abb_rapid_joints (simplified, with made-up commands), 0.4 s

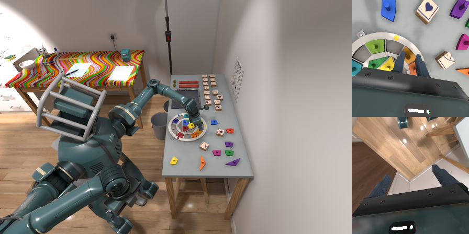R joints 134 33 -103 97 -52 98 -117, 397 -124 283, 0 0 -100, 0 100 0, 110. L joints 80 101 -81 112 -103 75 48, 366 536 60, 28 19 -94, 57 -82 1, 28. Torso joints 278. Base. Camera 697 -232 967, -40 59 -70, 85 53 -4
T_ROB_R: MoveAbsJ [134.1,32.5,-102.9,97.0,-52.2,97.5,-117.3], v10, fine, tool0;
T_ROB_R: g_MoveTo 110.0;
T_ROB_L: MoveAbsJ [80.5,101.0,-81.4,112.3,-102.8,75.1,48.3], v10, fine, tool0;
T_ROB_L: g_MoveTo 27.8;
Set_torso [278.0];
Set_base [0.0,0.0,0.0];

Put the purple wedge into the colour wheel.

T_ROB_L: MoveAbsJ [80.6,83.2,-77.1,93.1,-101.7,82.2,45.6], v300, fine, tool0;
Set_base [0.0,0.1,0.0];
